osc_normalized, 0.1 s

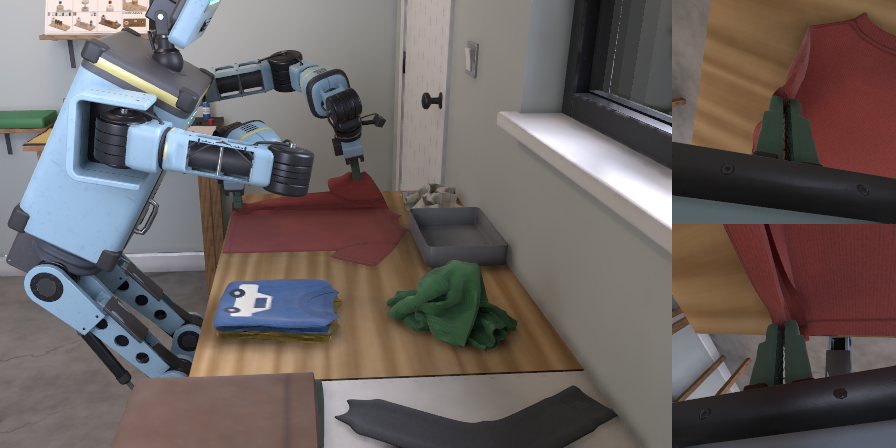R 261 94 39, 0 41 -91, -2 -91 -41, 4. L 573 96 111, 18 34 -92, 7 -94 -33, 4. Base. Camera 415 -1544 602, 6 93 -36, 100 -6 0

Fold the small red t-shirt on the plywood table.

[0.000, -0.004, 0.000, 0.013, -0.001, 0.000, 0.90, -0.002, -0.019, -0.004, 0.013, -0.008, 0.000, 0.89, 0.000, 0.000, 0.000]
